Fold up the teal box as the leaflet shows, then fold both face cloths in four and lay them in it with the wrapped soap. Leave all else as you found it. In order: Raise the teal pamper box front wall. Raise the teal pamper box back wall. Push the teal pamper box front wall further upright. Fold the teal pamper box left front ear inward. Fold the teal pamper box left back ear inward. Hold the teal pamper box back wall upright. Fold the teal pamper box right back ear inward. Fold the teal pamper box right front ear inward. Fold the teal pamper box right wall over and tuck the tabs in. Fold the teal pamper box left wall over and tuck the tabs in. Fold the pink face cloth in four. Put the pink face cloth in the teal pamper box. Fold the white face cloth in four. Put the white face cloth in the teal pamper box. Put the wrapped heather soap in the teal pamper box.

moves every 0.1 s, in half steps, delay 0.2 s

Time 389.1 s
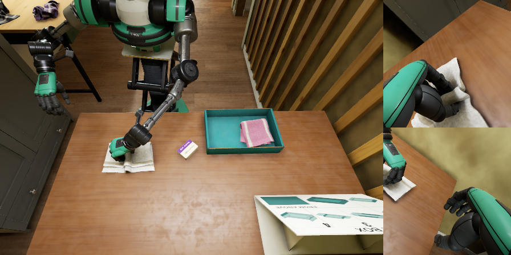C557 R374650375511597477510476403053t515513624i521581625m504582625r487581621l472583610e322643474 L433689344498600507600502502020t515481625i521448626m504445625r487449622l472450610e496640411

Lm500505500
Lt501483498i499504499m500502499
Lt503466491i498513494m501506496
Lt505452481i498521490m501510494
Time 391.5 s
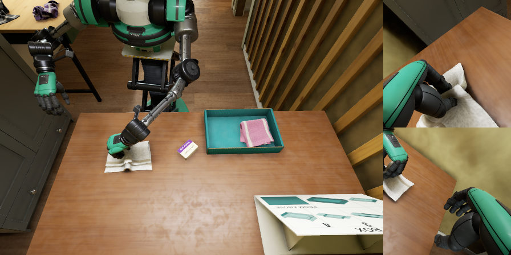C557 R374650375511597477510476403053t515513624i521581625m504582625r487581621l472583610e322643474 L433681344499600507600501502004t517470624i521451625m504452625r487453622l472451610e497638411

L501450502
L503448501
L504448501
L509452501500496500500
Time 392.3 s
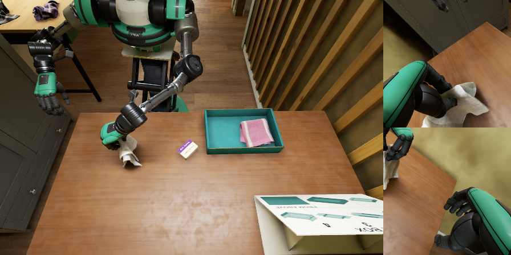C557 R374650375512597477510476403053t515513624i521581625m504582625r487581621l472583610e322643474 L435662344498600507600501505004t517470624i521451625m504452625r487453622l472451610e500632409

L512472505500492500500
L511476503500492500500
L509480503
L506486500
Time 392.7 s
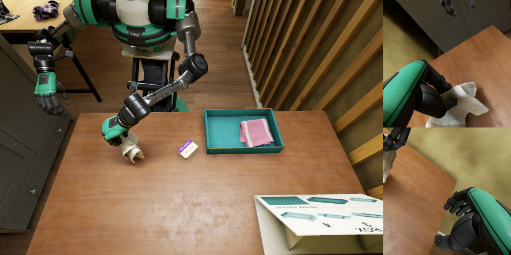C557 R374650375511597477510476403053t515513624i521581625m504582625r487581621l472583610e322643474 L437655345497600506599502512004t516470624i521451625m504452626r487453622l472451610e505631409

L503494501500498500500
hold
hold
hold
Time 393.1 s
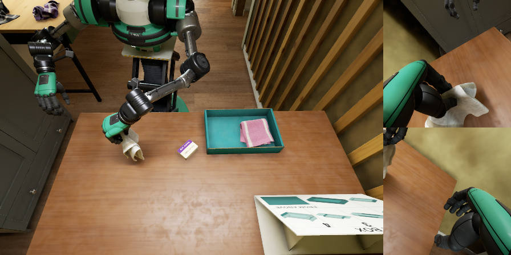C557 R374651375511597477510476403053t515513624i521581625m504582625r487581621l472583610e322643474 L439653345496600507599503515004t516470624i521451625m504452626r487453622l472451610e507630409

hold
hold
hold
hold
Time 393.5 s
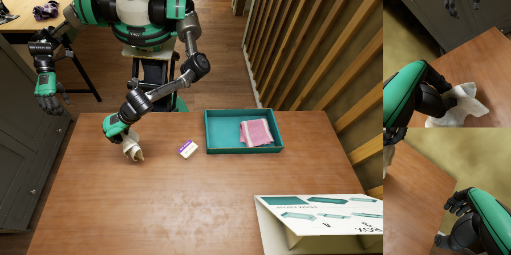C557 R374650375511597477510476403053t515513624i521581625m504582625r487581621l472583610e322643474 L439653345496600506599503515004t516470624i521451625m504452626r487453622l472451610e507630410

hold
hold
hold
hold
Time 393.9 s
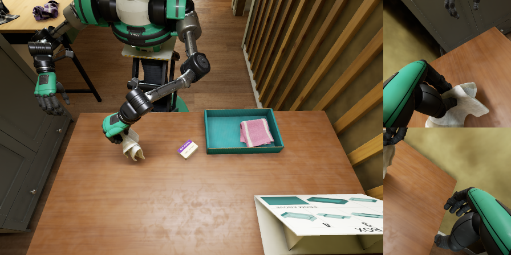C557 R374650375511597477510476403053t515513624i521581625m504582625r487581621l472583610e322643474 L439653345496600506599503515004t516470624i521451625m504452626r487453622l472451610e507630410

L500498500
hold
hold
hold
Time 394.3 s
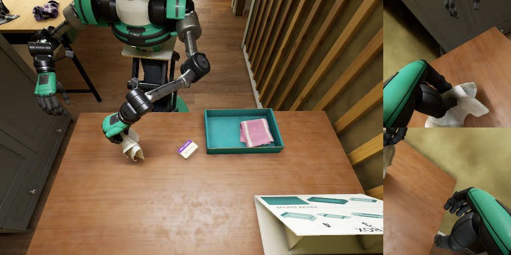C557 R374650375511597477510476403053t515513624i521581625m504582625r487581621l472583610e322643474 L439653345496600507599503515004t516470624i521451625m504452626r487453622l472451610e507630410

hold
hold
hold
hold
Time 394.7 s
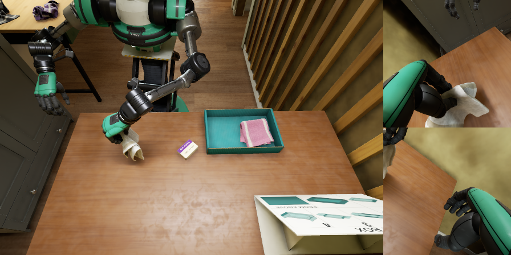C557 R374651375511597477510476403053t515513624i521581625m504582625r487581621l472583610e322643474 L439653345496600507599503515004t516470624i521451625m504452626r487453622l472451610e507630409

hold
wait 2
Le488512502
Le478522503
Le474524504
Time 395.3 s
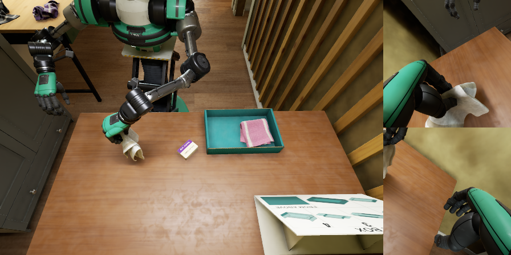C557 R374651375511597477510476403053t515513624i521581625m504582625r487581621l472583610e322643474 L439653345496600506599503515004t516470624i521451625m504452626r487453622l472451610e507630409

hold
hold
L502500499
hold
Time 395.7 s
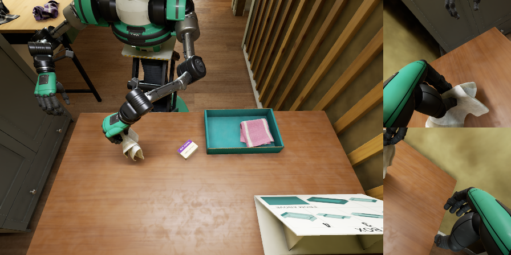C557 R374650375511597477510476403053t515513624i521581625m504582625r487581621l472583610e322643474 L439653345496600507599503515004t516470624i521451625m504452626r487453622l472451610e503634410

hold
hold
hold
L511494503498494501500
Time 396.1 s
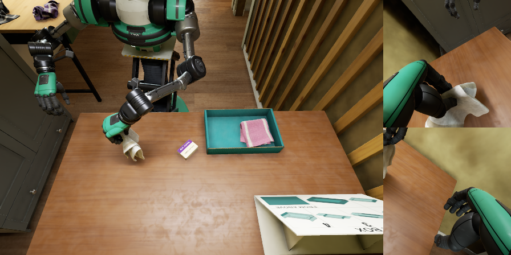C557 R374651375511597477510476403053t515513624i521581625m504582625r487581621l472583610e322643474 L439653345496600507599503515004t516470624i521451625m504452626r487453622l472451610e503634410

L522488503496488501500
L530484503497486503500
L532484502497486503500t505454476
L535484504497484503500
